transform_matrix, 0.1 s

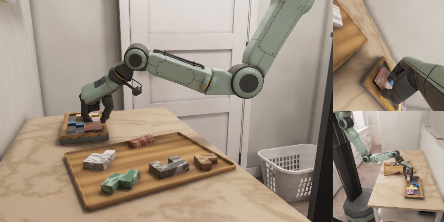R 741 25 56, 18 -42 -89, 94 34 3, 10, tips 19 36 148, 21 75 150, 8 54 76, -14 52 67. Base. Camera 455 892 316, 5 -97 -25, -100 -5 -1
matrix: -0.294 0.939 0.180 0.741 0.842 0.343 -0.416 0.025 -0.452 0.030 -0.892 0.056; gripper: 0.010; thumb: 0.019 0.036 0.148; index: 0.021 0.075 0.150; middle: 0.008 0.054 0.076; ring: -0.014 0.052 0.067
base: 0.000 0.000 0.000

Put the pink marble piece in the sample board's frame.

matrix: -0.292 0.941 0.171 0.741 0.849 0.337 -0.407 0.023 -0.441 0.026 -0.897 0.054; gripper: 0.000; thumb: 0.025 0.072 0.134; index: 0.028 0.040 0.134
